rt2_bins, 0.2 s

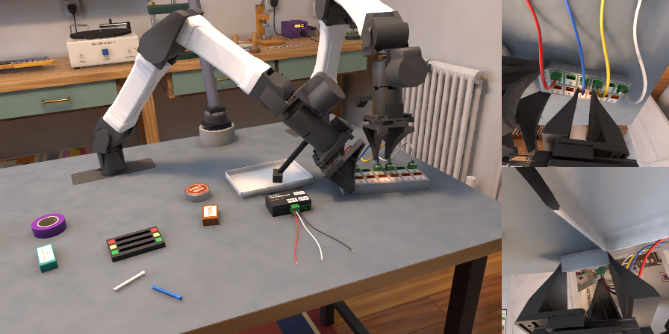R 422 132 16, 26 68 -68, -93 37 1, 70. L 432 216 63, 22 -9 -97, 38 93 0, 22. Camera 1099 -375 431, -84 36 -41, 42 91 -5

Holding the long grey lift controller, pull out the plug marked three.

0 128 128 128 128 128 128 52 128 127 126 127 128 128 180
